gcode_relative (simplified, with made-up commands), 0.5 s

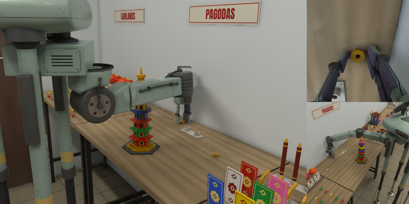R 602 556 20, 0 0 -100, 87 49 0, 42. Base. Camera 347 -834 507, 7 96 -27, 100 -7 1

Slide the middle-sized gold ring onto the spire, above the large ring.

G91 G1 X0.0 Y0.0 Z0.0 A0.0 B0.0 C0.0 S0.9
